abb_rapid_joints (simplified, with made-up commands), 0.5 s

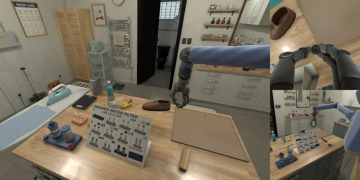R joints 116 58 -122 98 -79 11 -79, 756 -513 237, 1 -1 -100, -90 -44 -1, 19, tips 0 -22 176, 15 21 177, -15 19 178. Torso joints 801. Base. Camera 144 -32 780, 83 -22 -51, -25 -97 0
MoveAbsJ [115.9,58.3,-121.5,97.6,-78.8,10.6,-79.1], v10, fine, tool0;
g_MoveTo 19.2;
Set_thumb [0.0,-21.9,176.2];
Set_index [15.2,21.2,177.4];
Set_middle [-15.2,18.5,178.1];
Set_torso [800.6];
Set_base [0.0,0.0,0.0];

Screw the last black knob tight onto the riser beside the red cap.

MoveAbsJ [120.7,46.8,-123.9,102.3,-75.1,17.5,-85.0], v400, fine, tool0;
g_MoveTo 4.7;
Set_thumb [0.0,-11.8,172.9];
Set_index [15.2,13.4,174.7];
Set_middle [-15.2,9.8,175.1];
